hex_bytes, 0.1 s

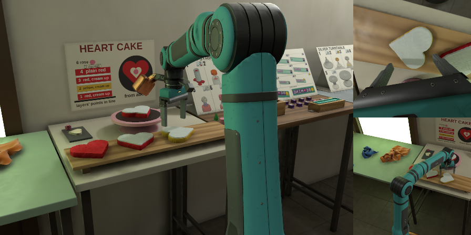R -12 363 1118, 0 100 0, -60 0 -80, 103. Camera 460, 0 30 95, 100 1 0

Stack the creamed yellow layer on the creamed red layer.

8008008008008008000FC
